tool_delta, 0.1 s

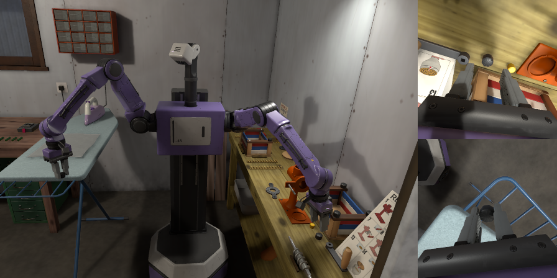R -596 595 1022, 0 100 0, -53 0 -85, 25. L 449 683 863, 21 98 6, -27 0 96, 48. Base. Camera 760, 1 38 93, 100 -4 0

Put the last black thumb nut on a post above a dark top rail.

R500500500500500500475 L500500502500500501500 B500500500
